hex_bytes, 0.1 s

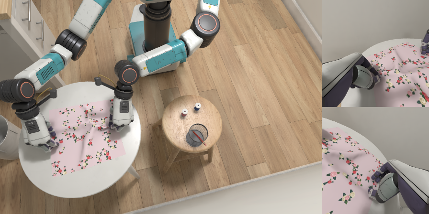R -365 752 190, 0 100 0, 27 0 -96, 25, tips 15 28 122, 24 68 123, 6 68 123, -9 32 79, -18 32 70. L -162 752 248, -44 89 -12, -27 0 96, 0, tips 17 -46 121, 16 -59 122, 6 -37 83, -8 -29 69, -17 -30 60. Camera 1387, 3 92 40, 100 -3 0

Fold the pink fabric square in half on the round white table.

7F57E37FF800800801B9880080080080080080080080080080080080080080080080A819804800800801FFF7FF7F27F680080C8008008008008017F77F2800800800
